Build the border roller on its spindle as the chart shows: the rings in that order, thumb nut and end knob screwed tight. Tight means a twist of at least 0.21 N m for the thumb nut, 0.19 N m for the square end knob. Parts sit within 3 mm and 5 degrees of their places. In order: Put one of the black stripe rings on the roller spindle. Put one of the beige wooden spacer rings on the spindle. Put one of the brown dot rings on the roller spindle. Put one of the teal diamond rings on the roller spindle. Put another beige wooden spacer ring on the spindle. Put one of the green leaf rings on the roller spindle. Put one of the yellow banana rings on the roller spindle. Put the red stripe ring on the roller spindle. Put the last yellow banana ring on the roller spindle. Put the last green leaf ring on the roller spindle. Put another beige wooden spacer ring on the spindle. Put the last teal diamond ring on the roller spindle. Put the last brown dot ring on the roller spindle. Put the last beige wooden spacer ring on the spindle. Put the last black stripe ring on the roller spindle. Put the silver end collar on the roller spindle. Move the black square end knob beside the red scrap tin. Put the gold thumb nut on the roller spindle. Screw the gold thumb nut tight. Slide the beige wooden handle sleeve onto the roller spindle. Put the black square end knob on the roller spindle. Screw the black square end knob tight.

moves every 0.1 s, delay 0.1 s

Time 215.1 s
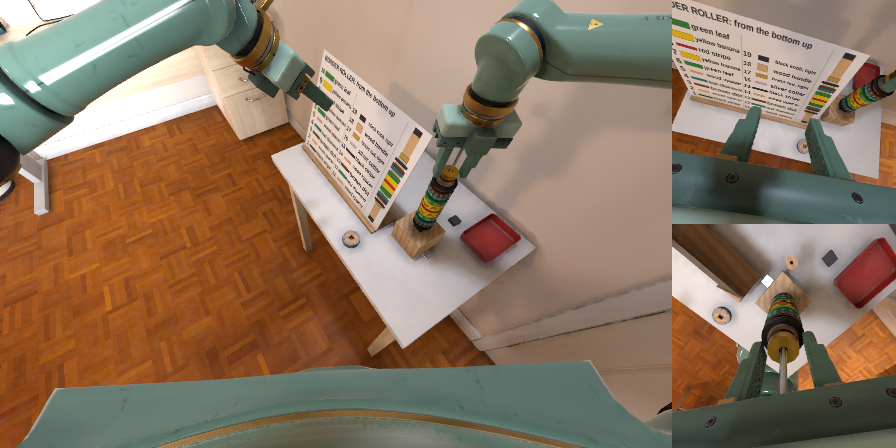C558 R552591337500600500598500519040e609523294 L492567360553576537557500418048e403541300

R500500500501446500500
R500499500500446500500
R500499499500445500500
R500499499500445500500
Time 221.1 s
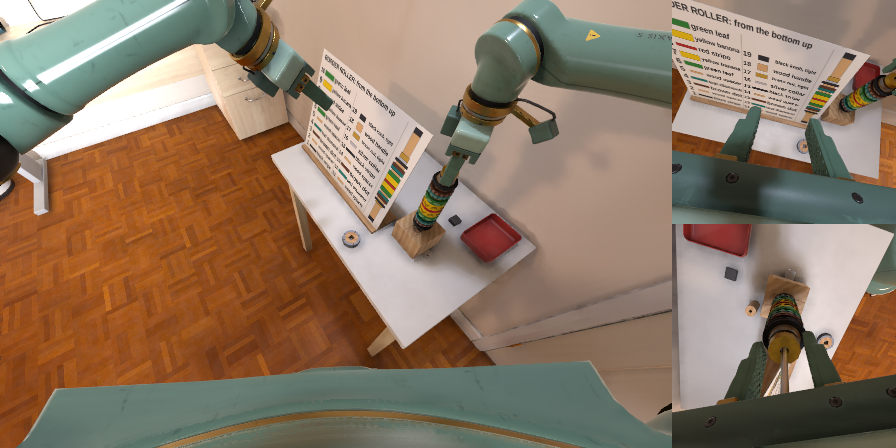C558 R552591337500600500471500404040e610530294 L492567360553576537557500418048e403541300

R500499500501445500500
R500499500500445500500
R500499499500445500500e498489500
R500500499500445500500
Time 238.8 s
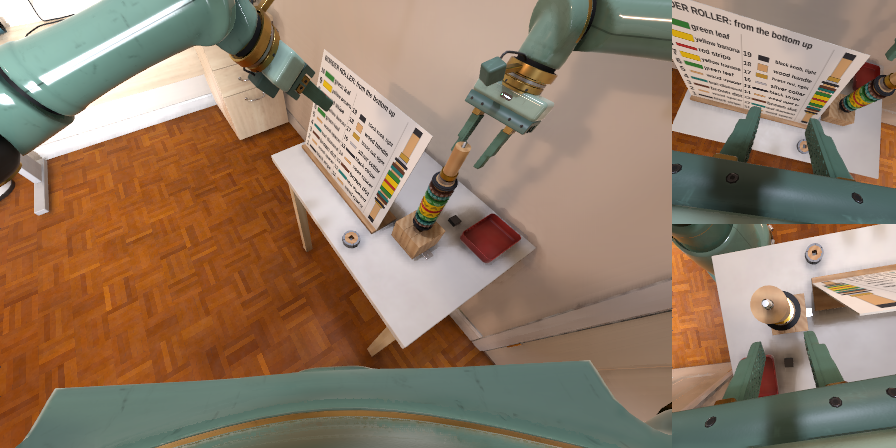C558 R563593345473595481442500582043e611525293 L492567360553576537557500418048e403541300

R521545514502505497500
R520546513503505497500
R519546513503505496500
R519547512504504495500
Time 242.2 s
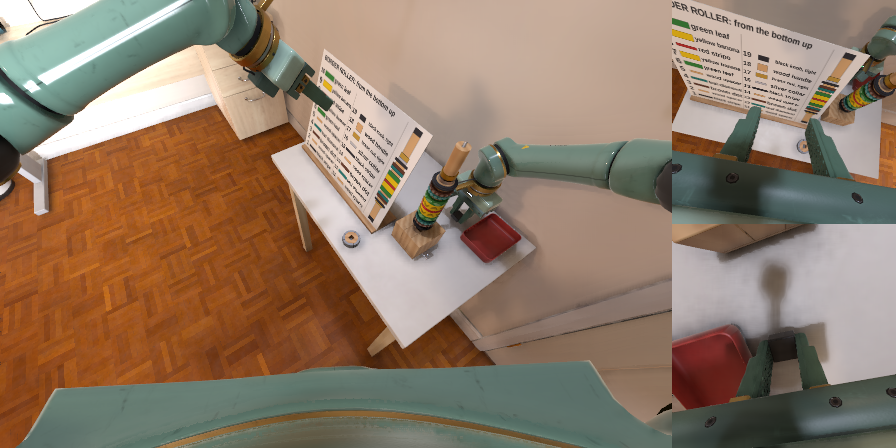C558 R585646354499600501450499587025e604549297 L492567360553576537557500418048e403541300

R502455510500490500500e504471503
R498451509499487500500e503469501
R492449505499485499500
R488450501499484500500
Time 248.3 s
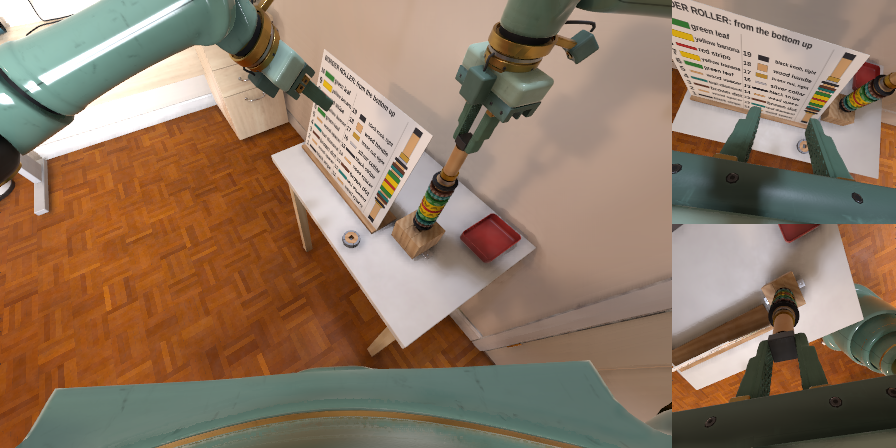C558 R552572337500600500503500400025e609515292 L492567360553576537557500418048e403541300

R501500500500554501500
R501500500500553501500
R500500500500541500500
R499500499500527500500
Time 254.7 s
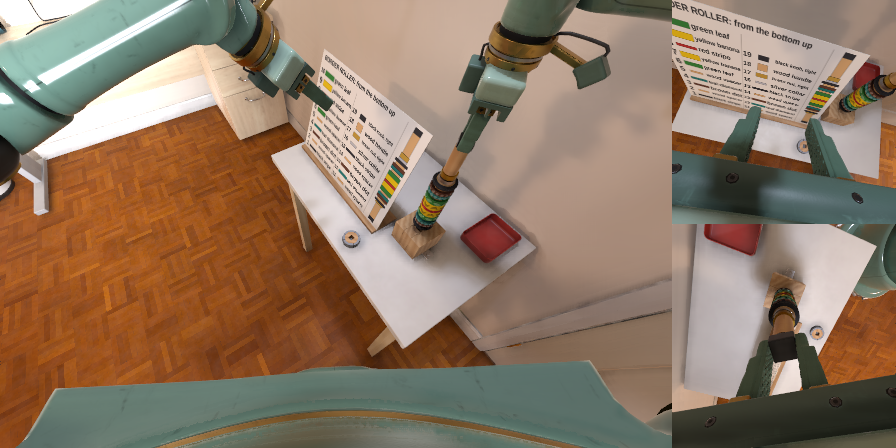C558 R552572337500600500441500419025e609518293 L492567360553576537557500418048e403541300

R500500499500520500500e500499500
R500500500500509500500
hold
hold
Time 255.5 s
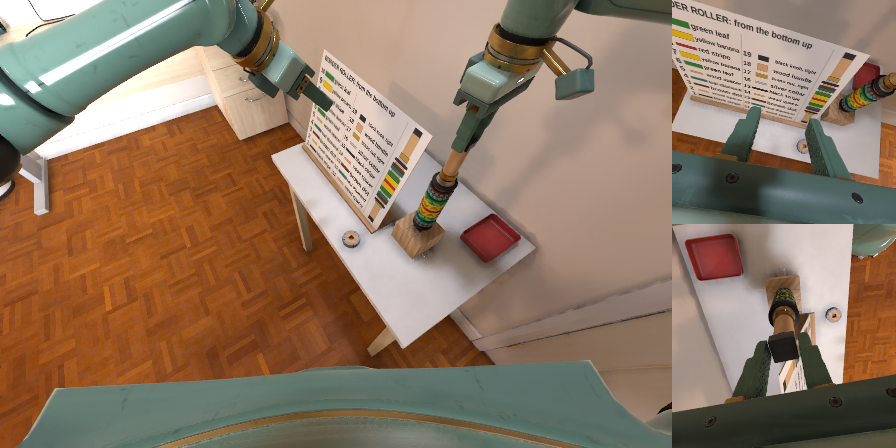C558 R552573337500600500422500437042e609518293 L492567360553576537557500418048e403541300

hold
R500499499501487500500
R500499499501465500500
R500499500500450500500
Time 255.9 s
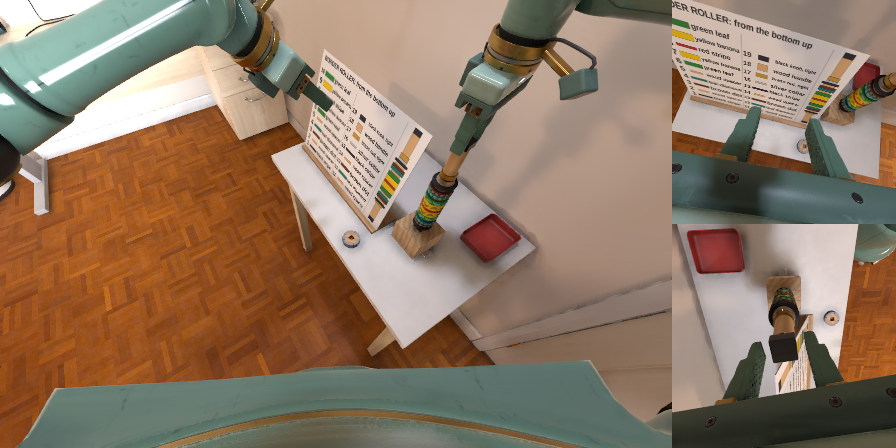C558 R552573337500600501448501415042e609518293 L492567360553576537557500418048e403541300

R500499500500446500500
R500500500500445500500
R500499499500445500500
R500499499500445500500
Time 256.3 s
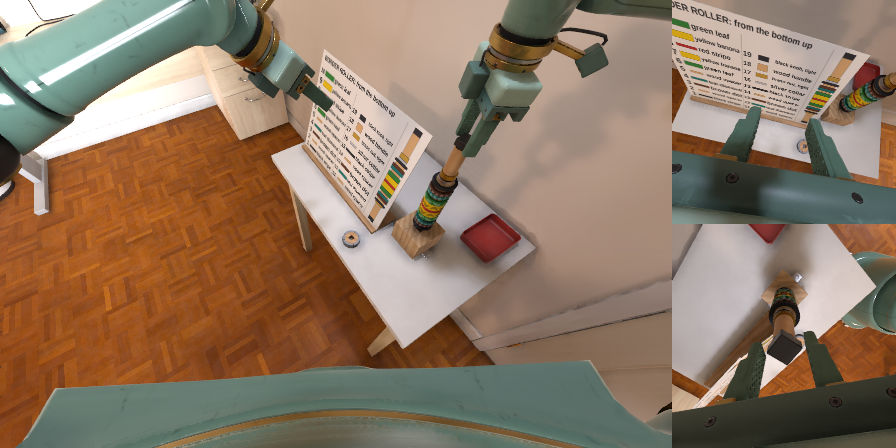C558 R552573337500600500517500401042e609516292 L492567360553576537557500418048e403541300

R500499499500445500500
R500500500501445500500e498493499
R500500500501445500500
R500499499500445500500
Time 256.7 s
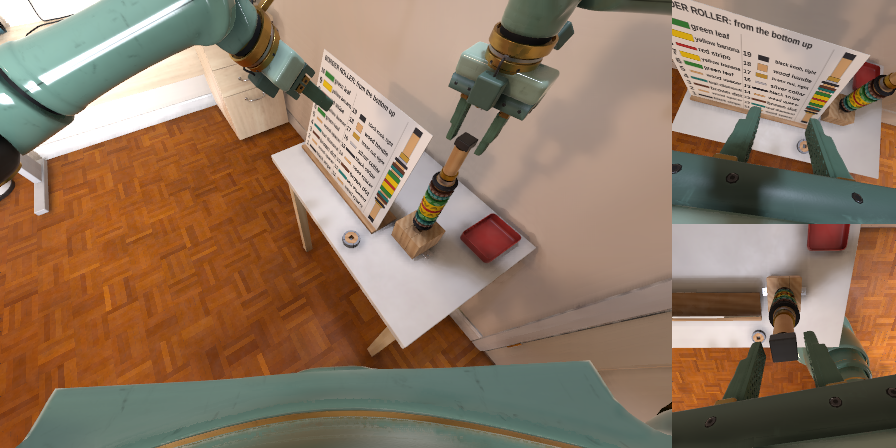C558 R552573337500600501584501446042e609513292 L492567360553576537557500418048e403541300

R500499499500445500500
R500499500501445500500
R500499499501445500500
R500500499500445499500
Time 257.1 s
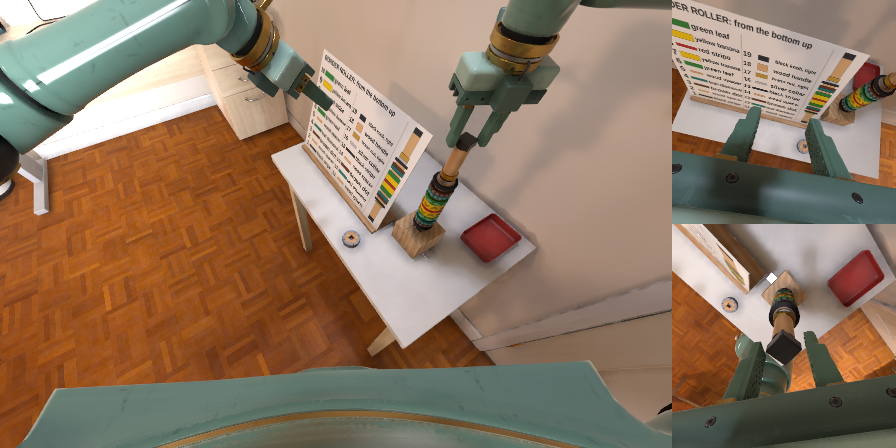C558 R552572337500600501597500526042e608511291 L492567360553576537557500418048e403541300

R500500500500445499500e498493499
R500499500500445500500
R500499499500445500500
R500500499500445500500
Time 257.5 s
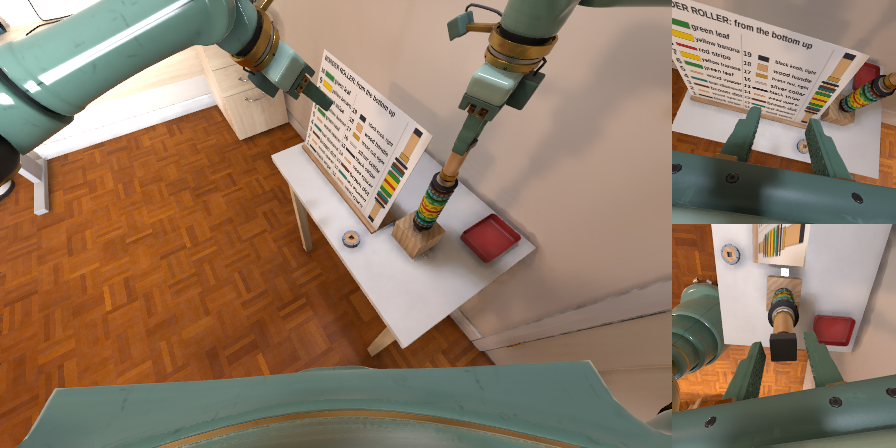C558 R552573337500600501537499593042e607509291 L492567360553576537557500418048e403541300

R500500500500446500500
R500499500500446500500
R500499499500445500500
R500499499500452500500
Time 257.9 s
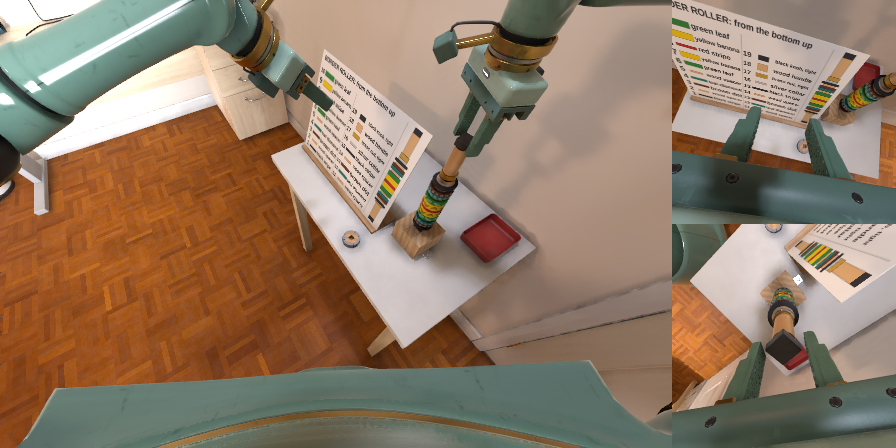C558 R552573337500600501458499591042e607508291 L492567360553576537557500418048e403541300

R500500499500465500500
R500500500500480500460
R500499500500492500460
R500499499500498500460
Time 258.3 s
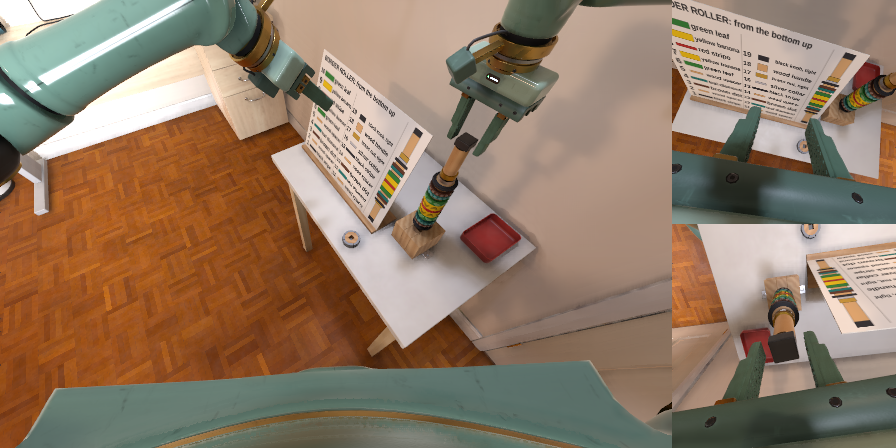C558 R552573337500600501437499577025e607508291 L492567360553576537557500418048e403541300

R500499499500500500490
R500499499500513500490e498497500
R500499499500535500490
R500499499500550500500
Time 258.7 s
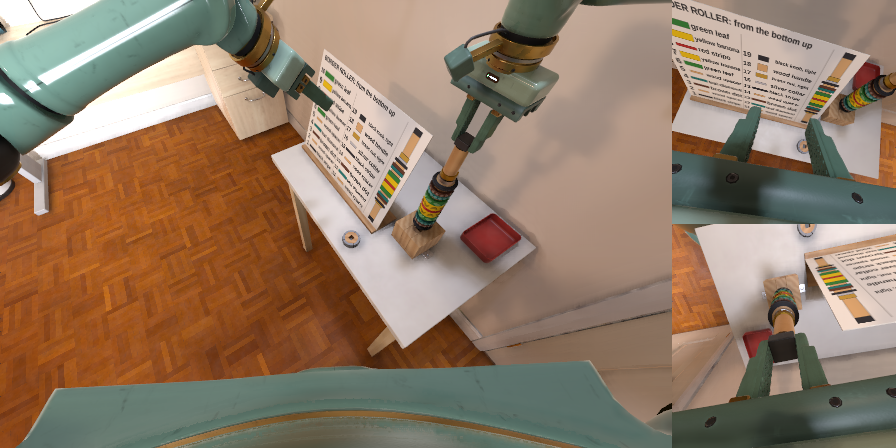C558 R552573337500600501456499590025e607507291 L492567360553576537557500418048e403541300

R500499500500554500500
R500499500500555500500
R500499499500555500500
R500499499500555500500
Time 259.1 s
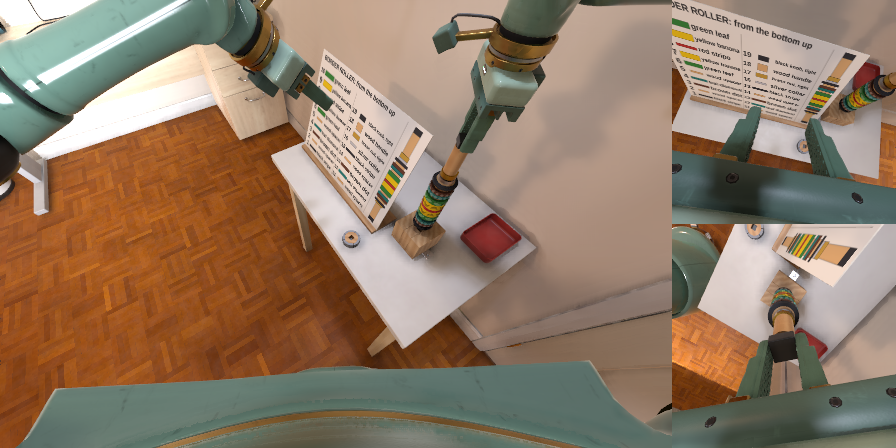C558 R552573337500600501545499589025e607509291 L492567360553576537557500418048e403541300

R500499499500555501500
R500499499500555501500e501502500
R499500499500555500500
R499500499500555500500
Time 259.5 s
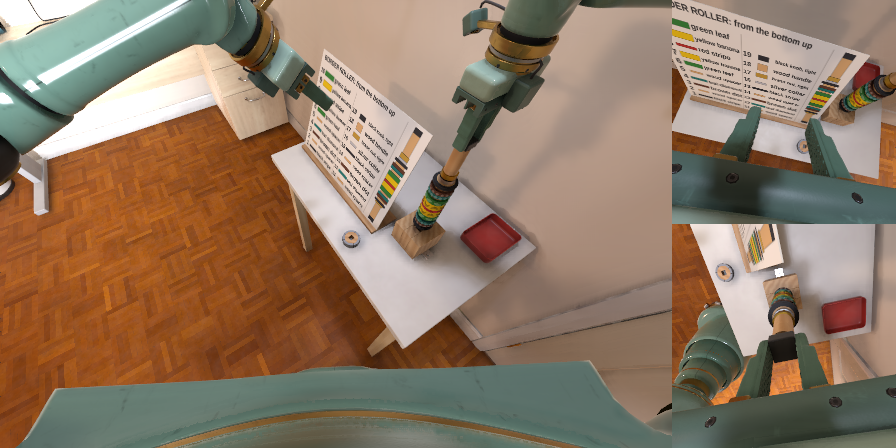C558 R552573337500600500593499537025e608510291 L492567360553576537557500418048e403541300

R500500500500555501500
R500500500500555501500
R500500499500555500500
R499500499501555500500
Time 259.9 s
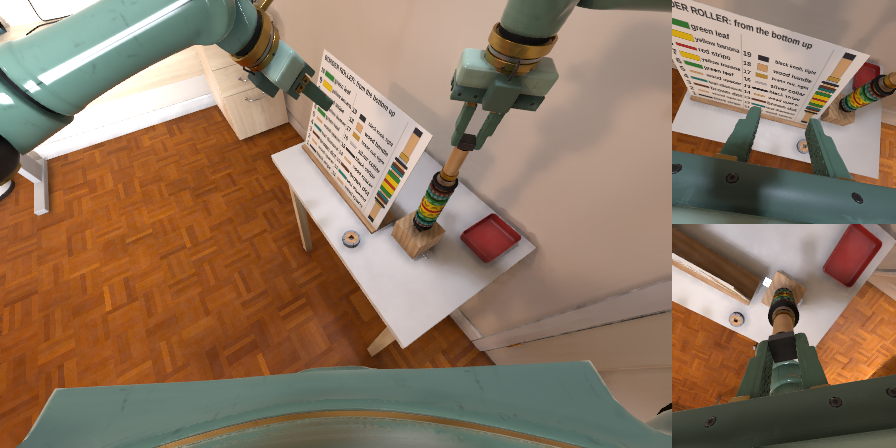C558 R552573337500600500590500456025e608513292 L492567360553576537557500418048e403541300

R500500500501555500500e501502500
R500500500500555501500
R500500500501555500500
R500499500501555500500
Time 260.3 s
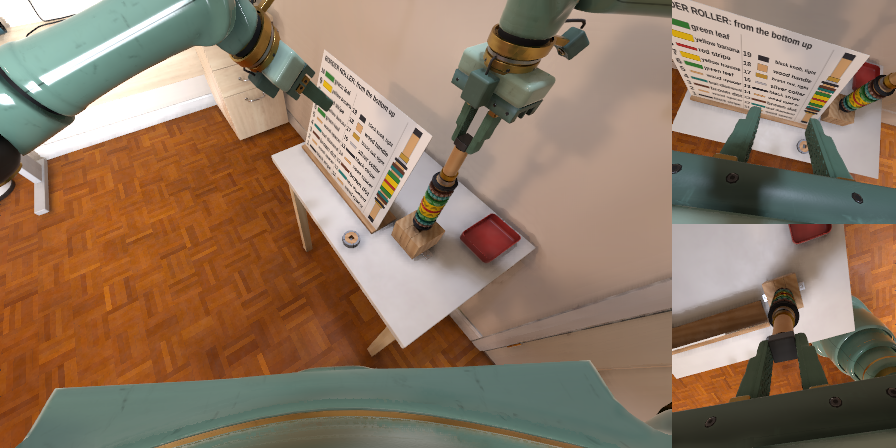C558 R552573337500600500529500404025e609515293 L492568360553576537557500418048e403542300

R500499500501555500500
R500499500501555500500
R500499499501555500500
R500499499501547500500e501503501
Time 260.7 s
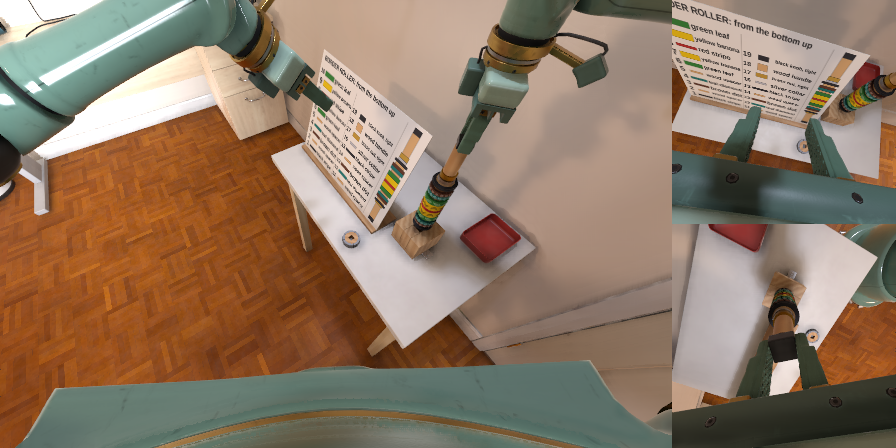C558 R552573337500600500449500414025e609518293 L492568360553576537557500418048e403542300

R500499500500534500500
R500499500500520500500
hold
R500499499501502500500
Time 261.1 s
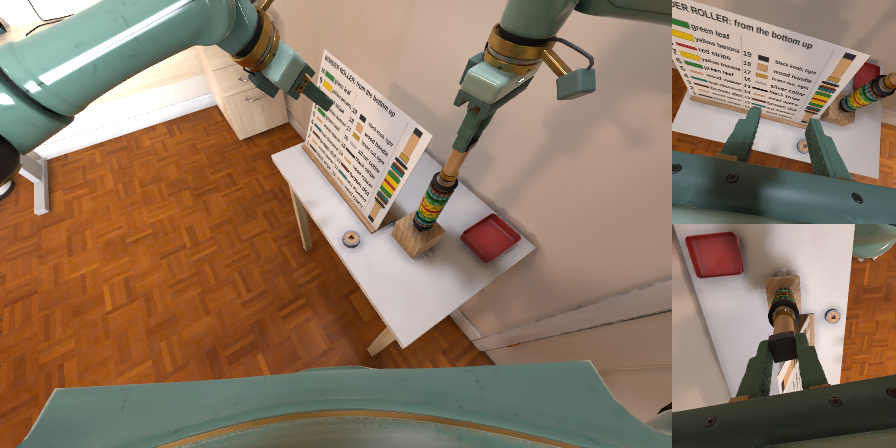C558 R552573337500600500423500436025e609518293 L492567360553576537557500418048e403541300

hold
hold
hold
R500499500500500500517
hold
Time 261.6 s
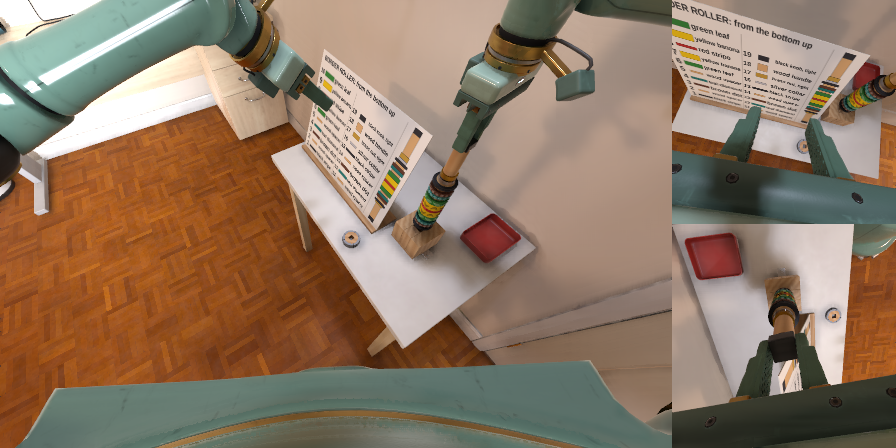C558 R552573337500600500423500436042e609518293 L492567360553576537557500418048e403541300

hold
R500500499
R500500499501487500500
R500500499500466500500
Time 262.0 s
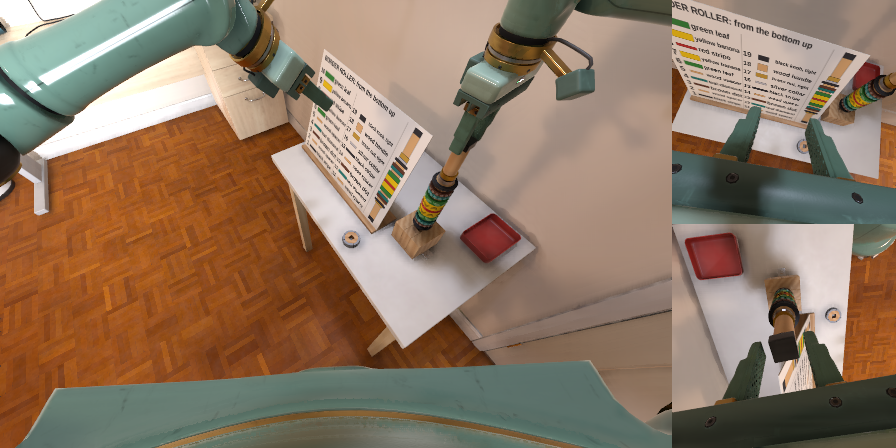C558 R552573337500600501428500431042e610518293 L492567360553576537557500418048e403541300

R500499499500451500500
R500499500500445500500
R500500499500445500500
R500499499500445500500e497490499
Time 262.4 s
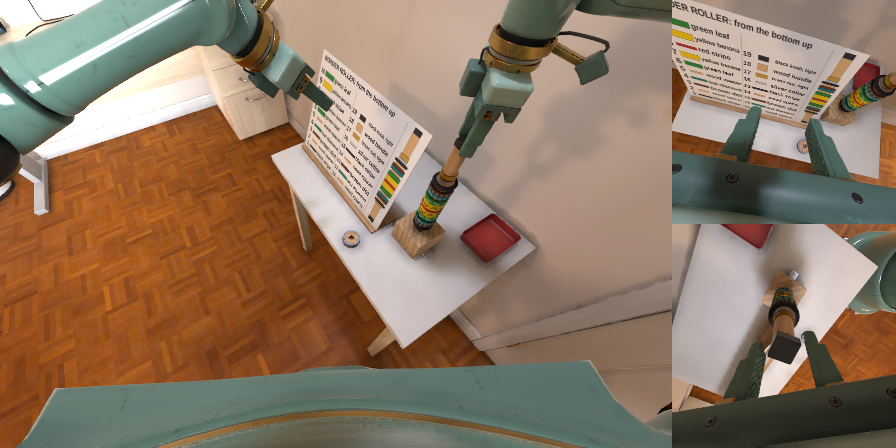C558 R552573337500600500497500400042e609516292 L492567360553576537557500418048e403541300

R500499499500445500500
R500499500501445500500
R500500500501445500500
R500500499500445500500
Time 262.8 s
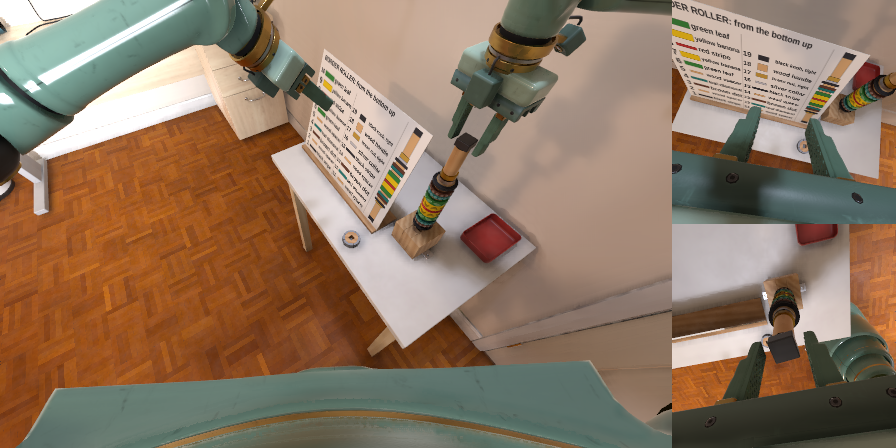C558 R552573337500600501572500430042e609513292 L492567360553576537557500418048e403541300

R500499499500445500500
R500499500500445500500
R500499500501445500500
R500499499501445500500
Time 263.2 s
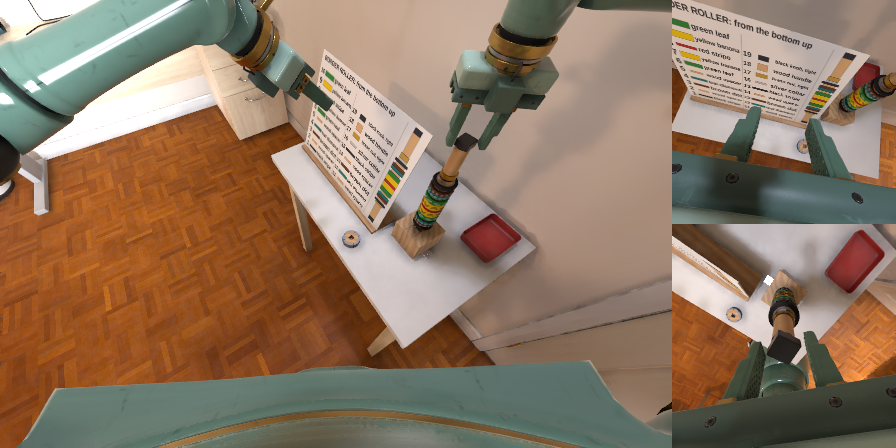C558 R552573337500600501600500506042e608512292 L492567360553576537557500418048e403541300

R500500499500445500500
R500500500500445500500e497494500
R500499500500445500500
R500499499500445500500
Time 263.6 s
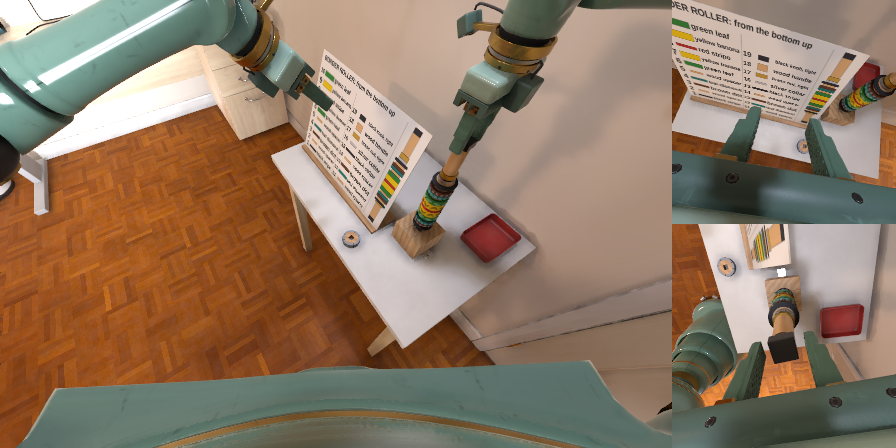C558 R552573337500600500555500583042e608510291 L492567360553576537557500418048e403541300

R500500499500445500500
R500499500500446500500
R500499500500446500500
R500499499500445500500
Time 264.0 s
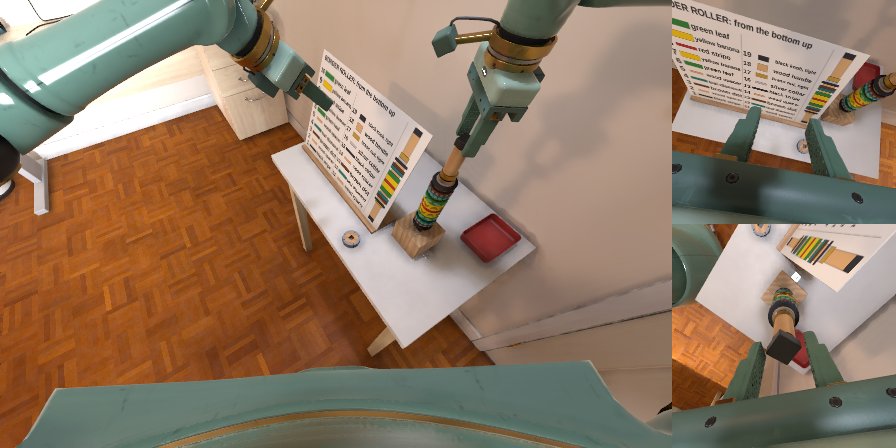C558 R552573337500600500477500597042e607508291 L492567360553576537557500418048e403541300

R500500499500452500500
R500500499500465500500
R500500499500480500460e499496499
R500499500500492500460
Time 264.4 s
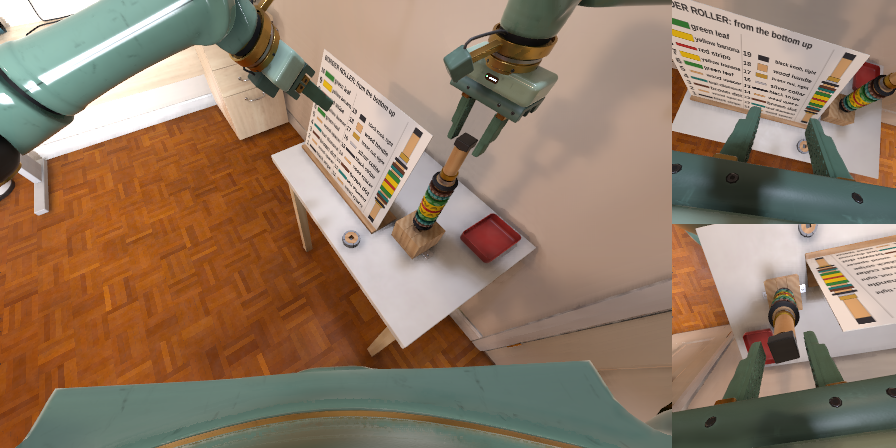C558 R552573337500600500437500578041e607507291 L492567360553576537557500418048e403541300

R500499500500498500460
hold
R500499499500513500500
R500499499500535500500
